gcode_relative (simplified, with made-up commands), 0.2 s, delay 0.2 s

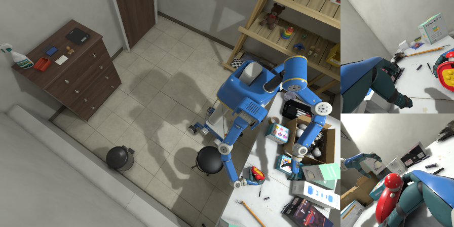R 490 -343 58, -4 99 -12, 100 4 0, 96, tips 15 -24 117, 21 104 123, 4 104 126. L 601 -218 169, 10 -31 -95, -69 66 -29, 85, tips 15 3 124, 21 -97 125, 4 -97 125. Base. Camera -11 -936 1531, -26 28 -92, 70 71 2

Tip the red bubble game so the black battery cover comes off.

T1 G91 G1 X-0.5 Y1.6 Z2.5 A-4.3 B-0.6 C0.5 S96.0
